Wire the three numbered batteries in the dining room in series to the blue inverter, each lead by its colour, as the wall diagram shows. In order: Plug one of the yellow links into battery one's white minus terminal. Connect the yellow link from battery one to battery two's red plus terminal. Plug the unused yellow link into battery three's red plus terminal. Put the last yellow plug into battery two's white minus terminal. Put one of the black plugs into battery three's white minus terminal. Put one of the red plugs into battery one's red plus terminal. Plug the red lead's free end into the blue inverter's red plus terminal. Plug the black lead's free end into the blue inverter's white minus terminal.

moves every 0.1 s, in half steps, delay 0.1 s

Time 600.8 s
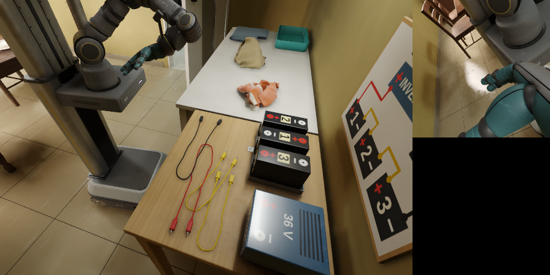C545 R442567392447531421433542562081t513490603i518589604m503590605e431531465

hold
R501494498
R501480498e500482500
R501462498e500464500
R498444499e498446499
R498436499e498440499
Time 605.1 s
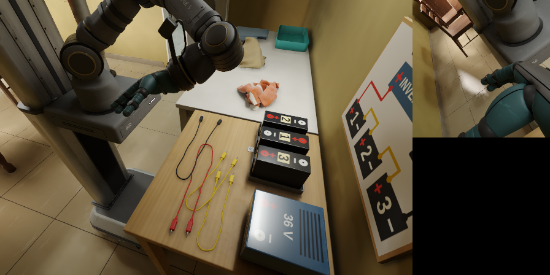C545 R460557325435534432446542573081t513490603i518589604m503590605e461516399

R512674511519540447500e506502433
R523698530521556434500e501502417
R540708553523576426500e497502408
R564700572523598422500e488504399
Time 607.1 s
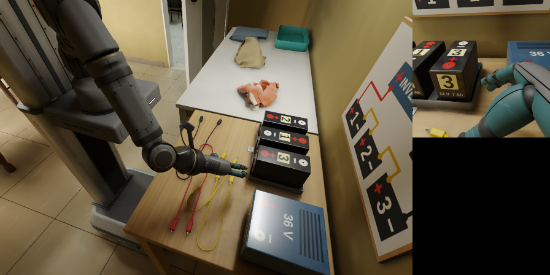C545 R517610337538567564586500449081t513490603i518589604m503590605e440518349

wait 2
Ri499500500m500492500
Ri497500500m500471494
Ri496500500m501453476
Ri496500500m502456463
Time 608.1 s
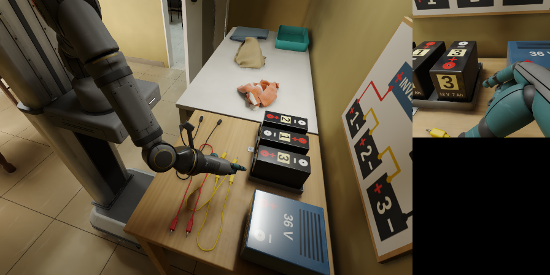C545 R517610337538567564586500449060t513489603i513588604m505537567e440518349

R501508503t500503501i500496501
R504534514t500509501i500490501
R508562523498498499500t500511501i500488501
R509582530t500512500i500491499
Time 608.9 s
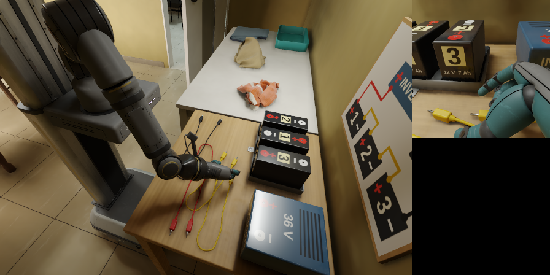C545 R518624343537568564587500450029t513510605i513566605m505537563e445527345

Rt500498500i500499500
R500500500t500501500i500498500
Rt500503500
Rt500504500
Rt500503500i500496500
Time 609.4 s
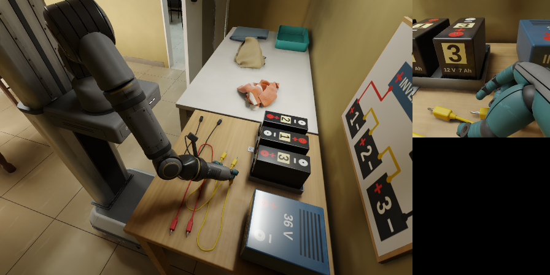C545 R518625343537568564587500450023t513514605i513562605m505537562e445527345

R503502504t501517497i502483496m500500498
R511512517t500505500i500497500m501500500
R518524534503500499500t501513497i501488497m500500499
R524534544t499496501i498507502m500500501
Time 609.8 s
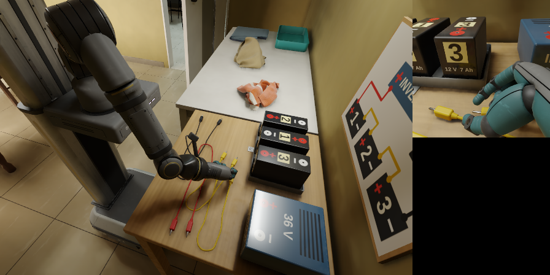C545 R519626344537568564587500450009t513523604i514553604m505537562e445527345

R525536547i499505501
R522530539
R515522531
R509514516
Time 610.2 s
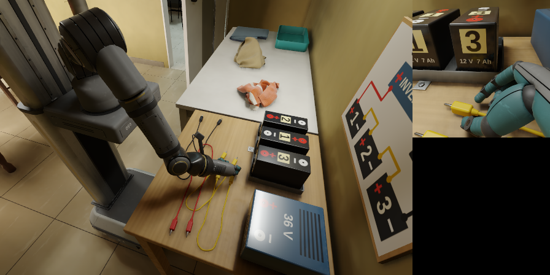C545 R523631351537567564587500450014t513521604i513558605m505537562e449532345

hold
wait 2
R502500501t499504500i500497500
Rt499506500i500495500
hold
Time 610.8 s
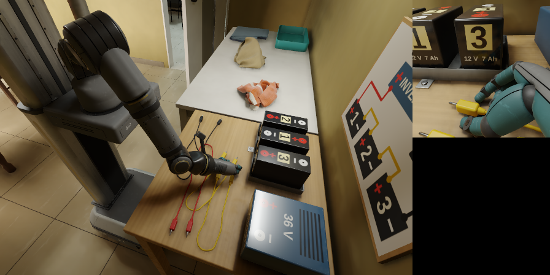C545 R524632352537567564587500450015t514520605i513558605m505537562e450533345

R500500500t499505500i500495500
Rt499505500i500495500
Rt499505500i500495500
Rt499505500i500494500
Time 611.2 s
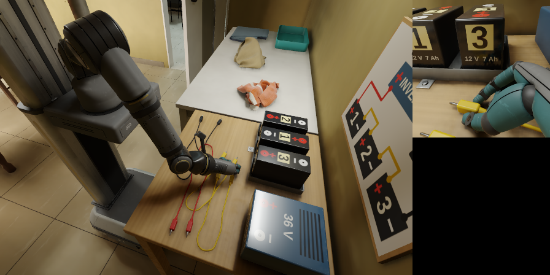C545 R524632353537567564587500450006t514526605i513553606m505537562e450533345

Rt499502500i500497500
Rt500506498i501494498m500500499
Rt500511496i502489496m500500497
Rt500515494i502486494
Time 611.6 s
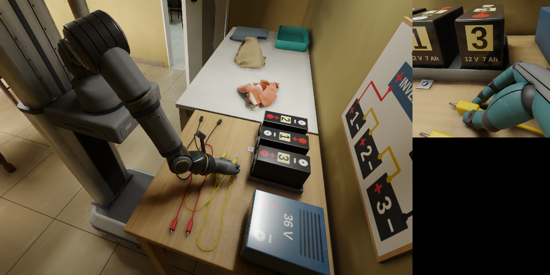C545 R524632353537567564587500450003t514528605i513550606m505537562e450533345

Rt500510497i502491497m500500497
R500486500497498501500t500511496i502490496m500500497
R500464500490496502500t500512496i502489496
R503432504480490503500m500500497
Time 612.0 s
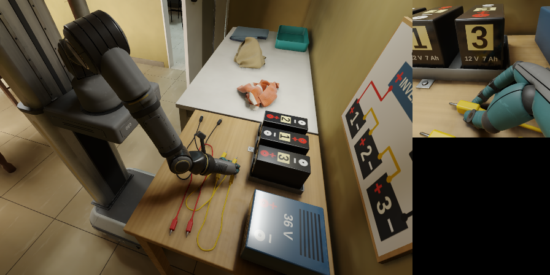C545 R524632353537567564587500450002t514529605i514550606m505537559e450532345

R509402509467486503500
R519386515454482505500t501512496m500500498
R530384525444480507500t501514495i502486494m500500498
R536392530437478507500t502517494i503483493m500500498
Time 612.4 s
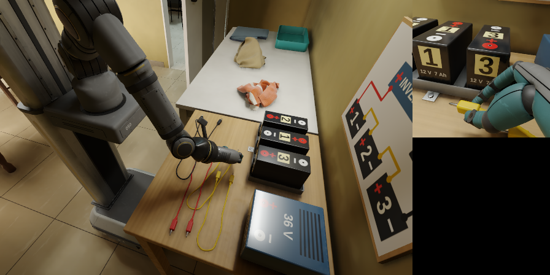C545 R525617354531579553590493458002t513529604i513550605m505537556e446516356

R541400533435476506500t502515494i503485494m500500498
R545410535435474506500t502512496i502489496m500500498
R545420535436474509500m500501498
R544432537434474508500e487474545
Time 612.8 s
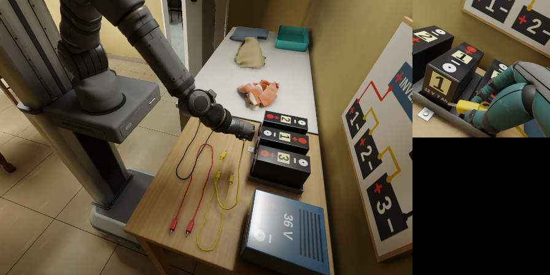C545 R531603357523593528595486472001t513529604i515549605m505537554e444507367

R545442535435476506500e488486514
R543452534434476506500e497496501
R543460534435476506500e508502506
R543472534435476506500e521506520
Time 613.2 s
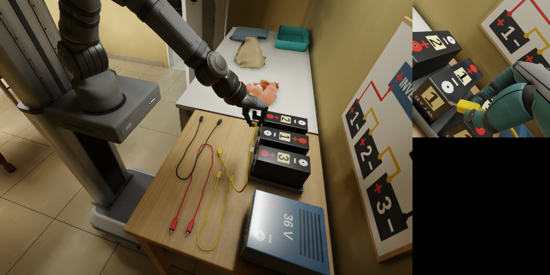C545 R538593362516599496598484492002t514529604i514550605m505538552e442504371

R542482536435476506500e532510533
R540492535435476506500
R538500531434476508500
R535516523437478507500
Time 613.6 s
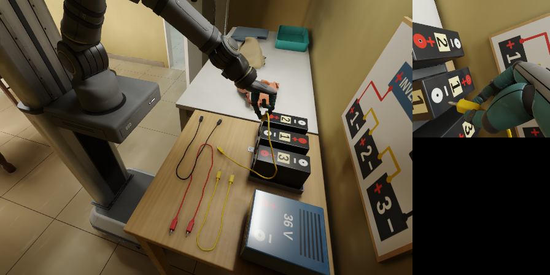C545 R545589367515590459599489513002t514529604i514550605m505538552e448506376

R529536513443480506500
R522548501455484503500
R514548496470488502500
R506536492483492502500
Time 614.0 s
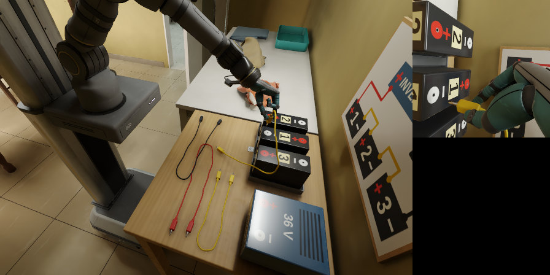C545 R550593369517576437597498524002t514529604i514550605m505538552e454510379

R503522495
R500510496497498501500
hold
hold
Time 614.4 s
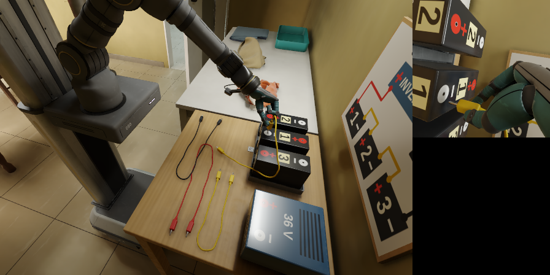C545 R551598368519571432596501528002t514529604i514550605m505538552e457513379

hold
hold
hold
R499498497
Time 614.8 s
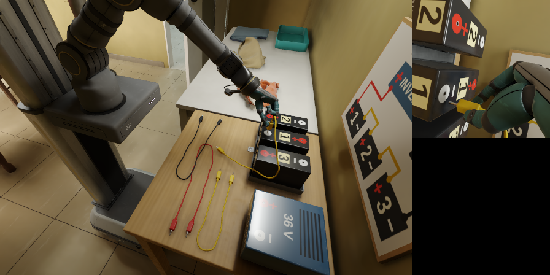C545 R551598368519571432596501528002t514529604i514550605m505538552e457513379

hold
hold
R502502505501500498500
R505506512503500495500
R505510512
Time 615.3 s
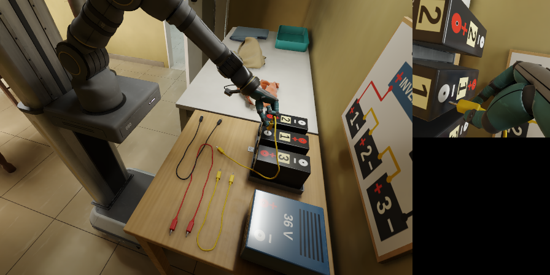C545 R551598368519571432596501528002t514529604i514550605m505538552e457513379

R503512506
R501514503
R500516500
R498512499
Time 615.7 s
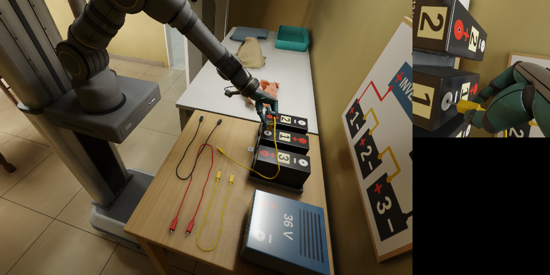C545 R552601369520571433596499528002t514529604i514550605m505538552e459515379

hold
hold
hold
hold
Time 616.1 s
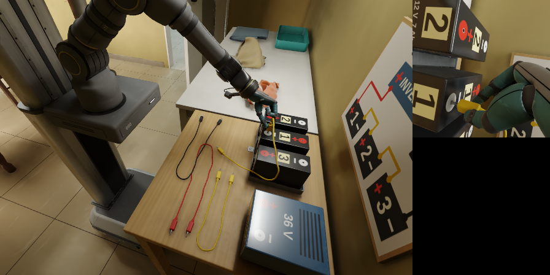C545 R551601369521571433596499528002t514529604i514550605m505538552e459515379

Rt502513496i501487495
R501504498t503518493i503482492m500500501
R499510497501500498500t503522491i504478490
R497518496t503517493i503483493
R495524497502500496500t503520492i502480491
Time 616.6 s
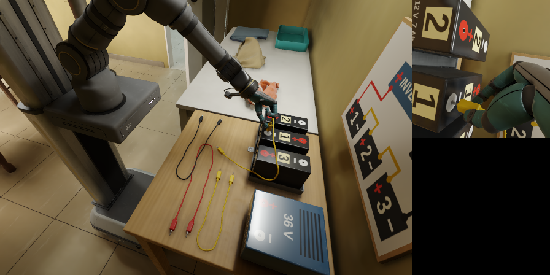C545 R552602369521571433596498528002t514529604i515549605m505538553e459515379

R496528495503500495500t504524489i504477488
R494528494503500495500t504526487i505474486m500500499
R494530494502500496500t505529485i506471483
R495528497501500498500t506531483i507468480
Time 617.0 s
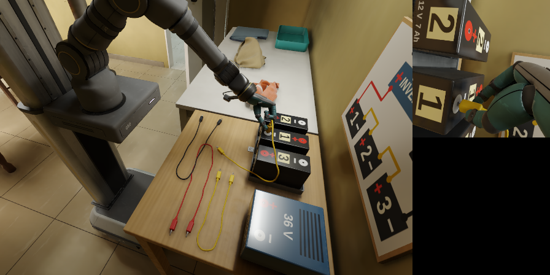C545 R551604369523571433596495528001t513531604i513550605m505538553e460516378

R496522498t504530483
R499510497500500504500
R504502497501500507500
R506496497499500511500
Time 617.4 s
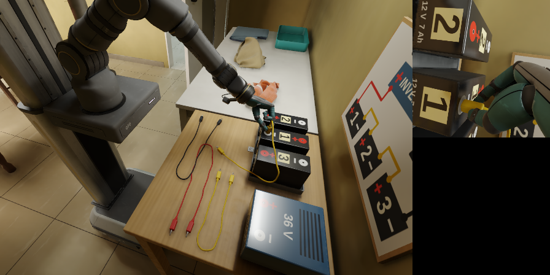C545 R551605369524570433596493528000t511533603i513551605m505538552e461517377

R505494498499500511500
hold
hold
hold
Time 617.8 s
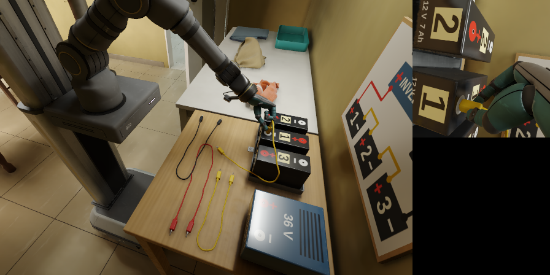C545 R551605369520571433596498528000t513532603i513550605m505538552e460517379

hold
Rt503527486i505472485
R501496498t501512496i502487496
R500494500t500499500i499500500
R501492503t500499500i500501500
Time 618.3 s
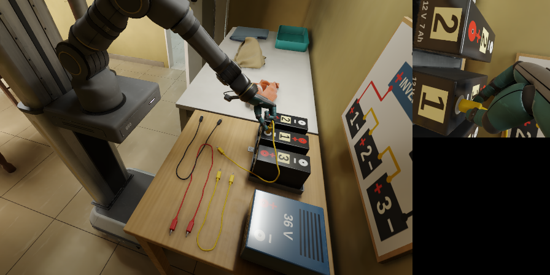C545 R551604369520571433596499528001t513531604i513551605m505538552e460517379

R497486510t500499500i500502500
R493476517t499499499i500502499
R491460529t500496499i500504499
R487444536t500488500i500510500m500500502
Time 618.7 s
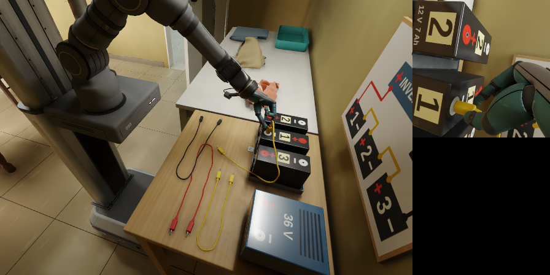C545 R551602371520571433596499528005t513528604i513553605m505538552e460515380

R489422537t500489501i500508501m500498506
R488408532m500499506
R492410519m500500505
R495422509t500499500m500500505
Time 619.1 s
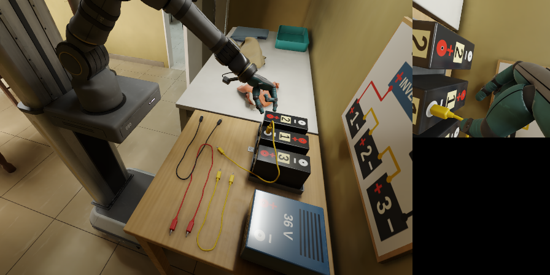C545 R549588377520571433596499528019t513517604i513562606m505537558e452508384

R499450502m500500504
hold
R501490498
Rm500500501
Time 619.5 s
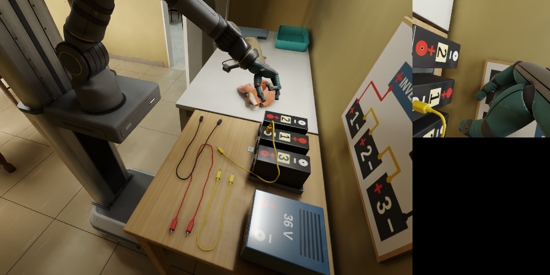C545 R549582378520571433596499528019t513517604i513562606m505537562e450506384

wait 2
R501500498
R506500497503498499500
R515498492507494495500
R528496485514490491500
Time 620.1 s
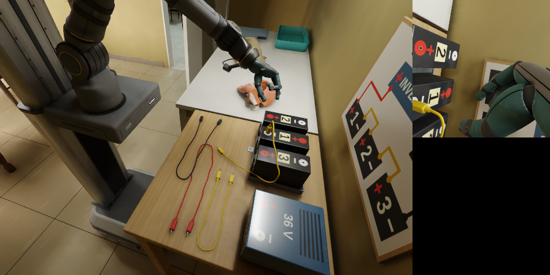C545 R549581378520571433596499528019t513517604i513562606m505537562e450506384

R541494479521484491500
R549490472526478489500
R551488464531472489500
R545486458535468489500e505512462
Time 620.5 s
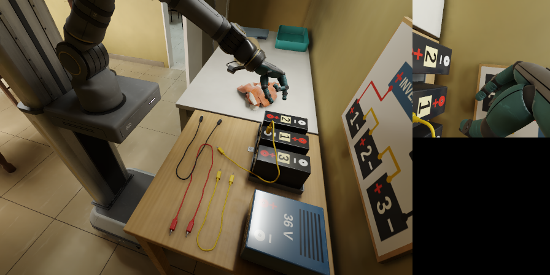C545 R555581376528576442593492534019t513517604i513562606m505537562e451507381

R532488449538464493500
R514488444540460501500
R500492436545460508500e506522454
R492492439553464515500e516534452
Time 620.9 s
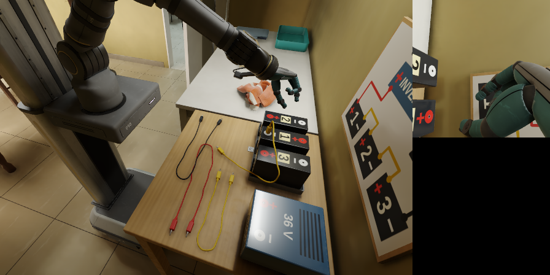C545 R562579369541584464585479548019t513517604i513562606m505537562e451509374

R485494438560470523500
R474498439563476531500
R455504435559478543500
R434510436552482550500
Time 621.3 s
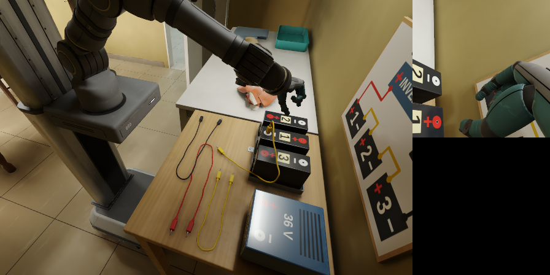C545 R560579360535593500578471555019t513517604i513562606m505537562e454515367

R418514436542484556500
R408514438534488559500
R407512444527492560500
R413510451520494556500
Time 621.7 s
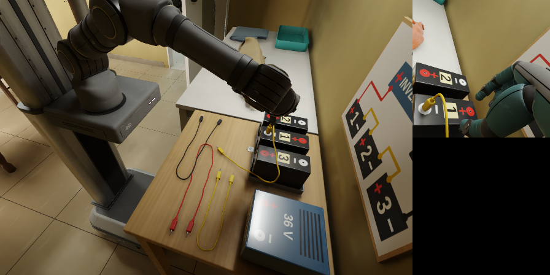C545 R547581351507596527581479555019t513517604i513562606m505537562e458526359

R425506462515496549500
R443504472510498537500
R462502482506500523500
R480500491502500513500
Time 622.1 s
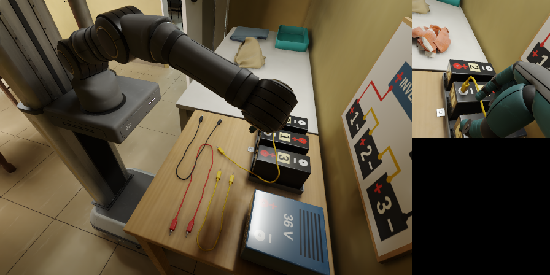C545 R534582344479591536583496556019t513517604i513562606m505537562e460533355

hold
hold
hold
hold
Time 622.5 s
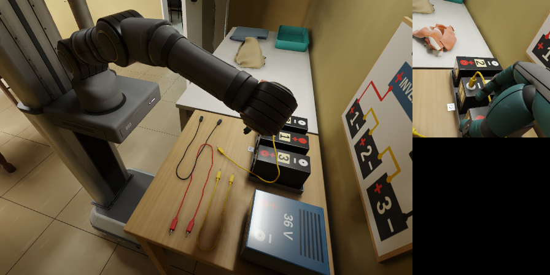C545 R531582343474589537583500556019t513517604i513562606m505537562e460534354

R500500500
hold
R502500501
hold
hold
R500500500
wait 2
R494522508505500503500
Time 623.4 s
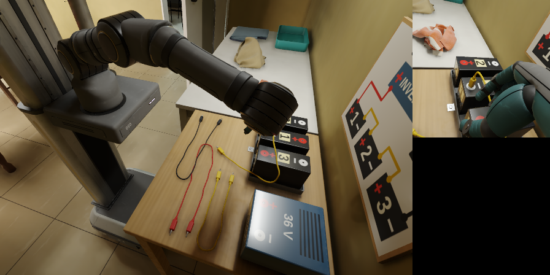C545 R531582343475589537583500556019t513517604i513562606m505537562e460534354

R487548516511500506500
R481582524515500510500
R477604531520500513500
R474616536521500516500
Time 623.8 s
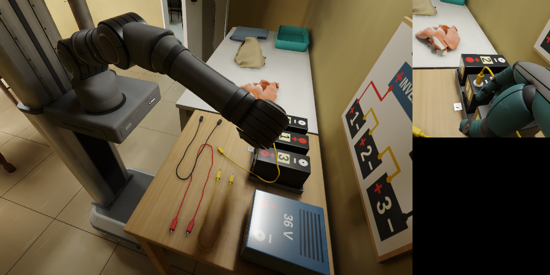C545 R529590346471586542583500556019t513517604i513562606m505537562e460535354

R473620538521500516500
R476604533519500515500
R481582524515500510500
R488550514
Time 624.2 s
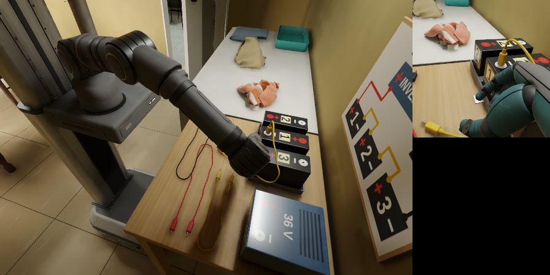C545 R525608352464578552583500556019t513517604i513562606m505537562e462542352

hold
R498508504502500501500
R500500500
hold
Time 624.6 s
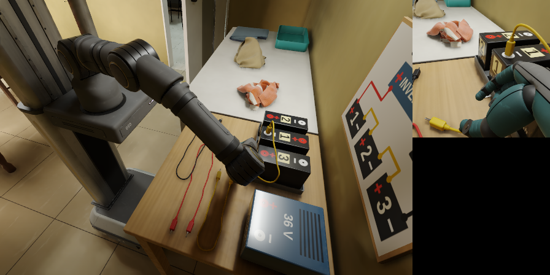C545 R524613354463575554583500556019t513517604i513562606m505537562e462546352

hold
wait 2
R492510511t500502500i500497499
R482524525t500507499i500491498m500500499
R470538543t500502500i500498500m499500500
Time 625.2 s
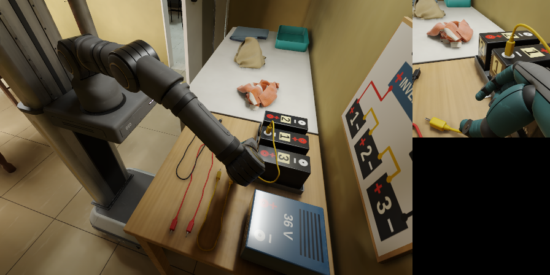C545 R524613354463575554583500556019t513517604i513561606m505537562e462546352

R463550553t501509498i501492498m500500499
R462558555t502518495i503483495m500500497
R466564547t500498501i499502501m500500501
R475562534m500500501
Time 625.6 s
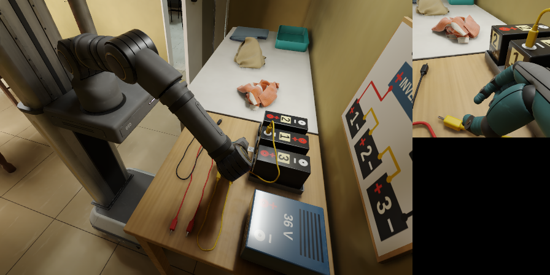C545 R519620361463575555583500556005t514527603i514551603m505537561e461541352

R483558523
R489544512498502499500
R494528506i500502500
R496514503
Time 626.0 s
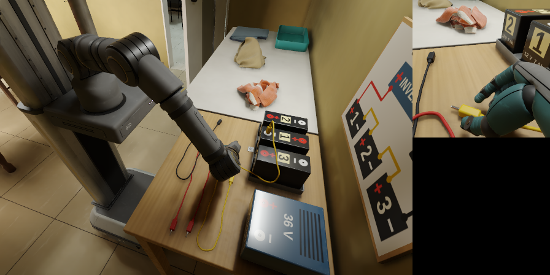C545 R515631366464576554583500556014t513520605i513558606m505537562e462544352

R500506500500500500500
hold
R500500500
hold
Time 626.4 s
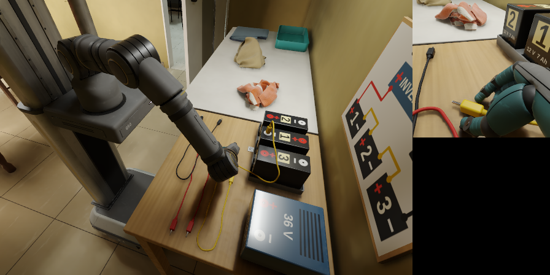C545 R515632366464576554583500555015t513520605i513559606m505537562e462545352

hold
Rt499507500i500494500
hold
Ri500494500
Rt499506500i500493500
Rt499506500i500494500
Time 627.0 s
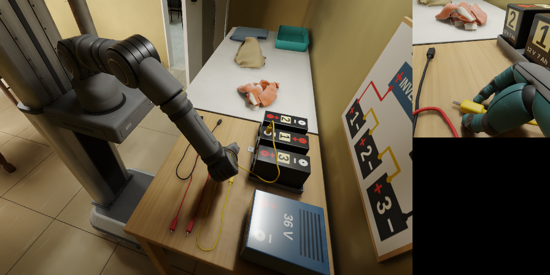C545 R515632367464576554583500555008t514525605i513554606m505537562e462544352

Rt499506500i500493500
Rt499503499i500496499
Rt500508497i502491497m500500499
Rt500513495i502487494m500500497
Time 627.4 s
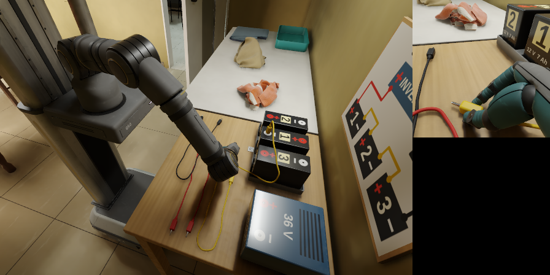C545 R515632367464576554583500555003t513528606i513550607m505537562e462544352

Ri502487495
Rt500509497i501492497m500500497
Rt500507498i501494498m500500497
hold
Rm500500497
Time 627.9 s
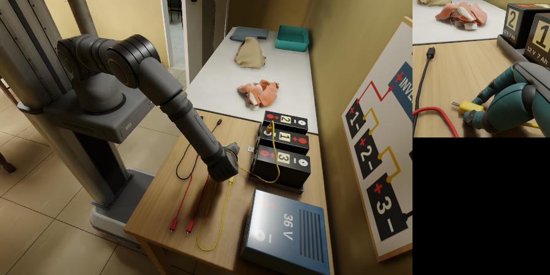C545 R515632367464576554583500555002t514528605i513549606m505537558e462544352

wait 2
R500476500496498495500t500511496i502489496m500500498
R501448503488498489500t500513496i502487496
R507410508477496479500i502487495m500500498
R516386517468494471500t501515495i502486495m500501498e464370547
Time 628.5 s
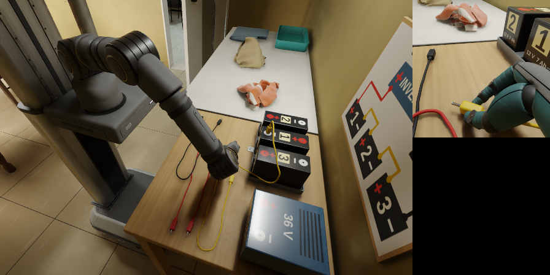C545 R515629367465578552583500556002t513528604i513549606m505537555e461541352

R533376531459492462500t502517494i503483493
R552380543453490457500t503520492i504481492
R562390553448490452500t503523490i504479490
R569400557447490451500t503521492i504481492
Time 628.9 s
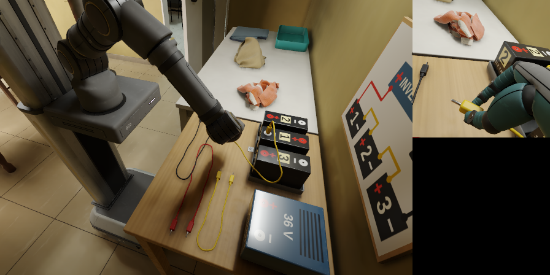C545 R520611370479592533580497559002t513528605i513548606m505538553e455520361

R569412557447490451500t501513496i502488496
R569424557447490451500t502513496
R568438554447490451500i502487495
R568452556447490451500
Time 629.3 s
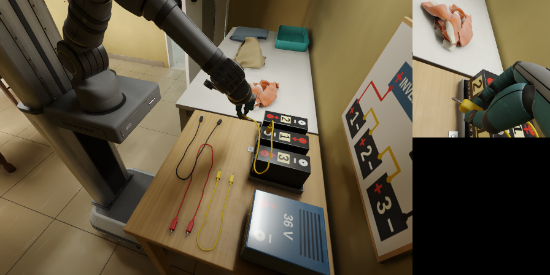C545 R532597378504600503576495565002t513529604i513549606m505538553e449508372

R568468554447490451500
R567480554447490451500t501514495i502486495
R566494551447490451500t502517493i503483493
R564506545447490451500t502520492i504481492
